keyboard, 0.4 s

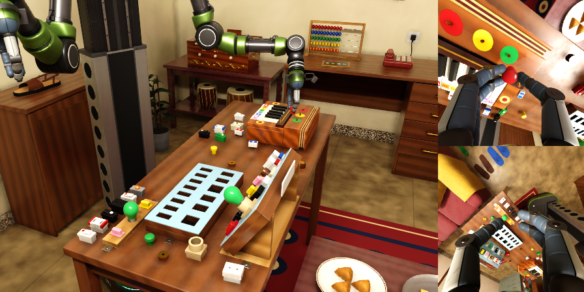R -458 240 844, 0 100 1, -54 -1 84, 24, tips 0 -21 145, 12 20 147, -12 20 147. L 298 555 1436, 0 100 0, 0 0 -100, 17, tips 0 17 145, 12 -16 146, -12 -17 146. Base. Camera 1511, 0 45 89, 100 0 0

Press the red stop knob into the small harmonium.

L> d47 r6 w77 e6 x15
